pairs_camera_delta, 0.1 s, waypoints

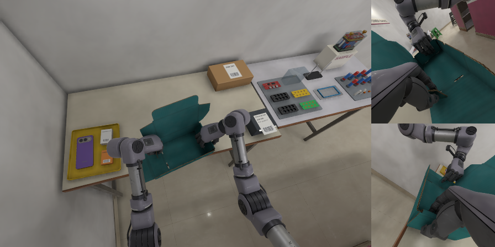R 99 101 829, -10 49 87, -97 13 -19, 26, tips 20 18 126, 22 60 126, 5 58 125, -13 67 117, -28 42 57. L -132 135 803, 2 40 92, -90 41 -16, 0, tips 14 -39 123, 21 -49 125, 5 -45 62, -12 -43 56, -28 -40 50. Base. Camera 1634, 5 -48 -88

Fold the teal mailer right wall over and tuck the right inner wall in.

R: position x=-1 y=+0 z=+0 rotation rx=+0.0 ry=-0.1 rz=+0.0 grip=-19 thumb thumb_x=+2 thumb_y=+19 thumb_z=-2 index index_x=+0 index_y=+0 index_z=+0 middle middle_x=+0 middle_y=+6 middle_z=+2 ring ring_x=+0 ring_y=+0 ring_z=+0 | L: position x=-1 y=+5 z=+7 rotation rx=-0.6 ry=+0.1 rz=-0.4 grip=+1 thumb thumb_x=+9 thumb_y=-24 thumb_z=-11 index index_x=-1 index_y=+18 index_z=-9 middle middle_x=+0 middle_y=+1 middle_z=+1 ring ring_x=+0 ring_y=+0 ring_z=+0 little little_x=+0 little_y=+0 little_z=+0 | base forward=+0 left=+0 turn_left=+0.1
